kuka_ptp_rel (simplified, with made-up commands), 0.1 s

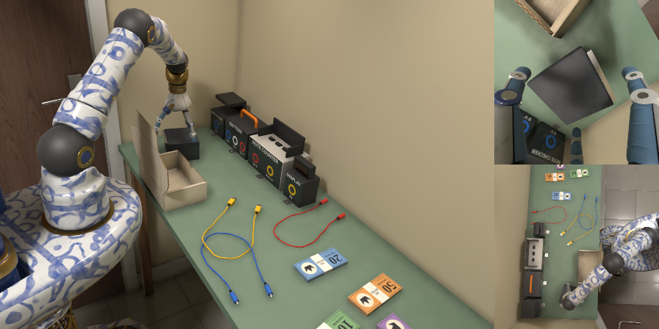R joints -13 47 11 80 -10 54 -55, 578 194 94, 0 0 -100, 14 99 0, 142, tips 0 -82 146, 71 41 147, -71 41 146. Torso joints 542. Base. Camera -314 -730 745, 70 49 -52, 60 -80 6

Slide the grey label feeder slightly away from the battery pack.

PTP_REL {A1 -0.13, A2 0.99, A3 -0.14, A4 0.08, A5 -0.19, A6 -1.06, A7 0.17}
